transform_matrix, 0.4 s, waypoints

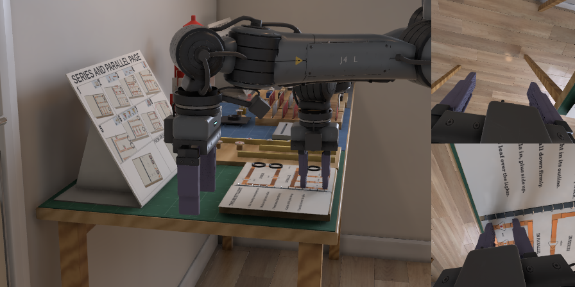R 285 -31 34, -3 0 -100, 100 -1 -3, 34. L 429 419 146, 0 0 -100, 0 -100 0, 94. Base. Camera 214 1330 466, 20 -95 -25, -98 -20 0
right matrix: 0.010 0.999 -0.034 0.285 1.000 -0.010 0.002 -0.031 0.002 -0.034 -0.999 0.034; gripper: 0.034
left matrix: 1.000 0.000 0.000 0.429 0.000 -1.000 0.000 0.419 0.000 0.000 -1.000 0.146; gripper: 0.094
base: 0.000 0.000 0.000

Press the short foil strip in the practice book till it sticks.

right matrix: 0.010 0.999 -0.036 0.284 1.000 -0.010 0.001 -0.031 0.000 -0.036 -0.999 0.031
